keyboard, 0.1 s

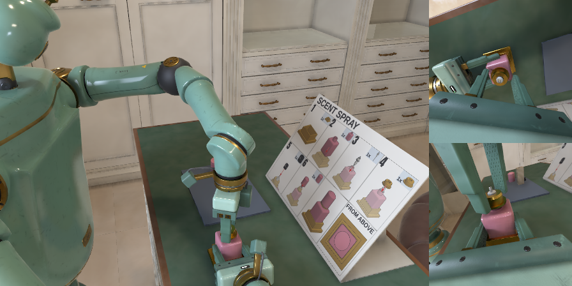R 29 597 584, -28 21 94, 96 0 28, 50. L 28 542 589, -1 100 1, 23 0 97, 47. Base. Camera 639, 0 49 87, 100 1 0

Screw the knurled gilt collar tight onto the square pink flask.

R> x10 L> d1 q12
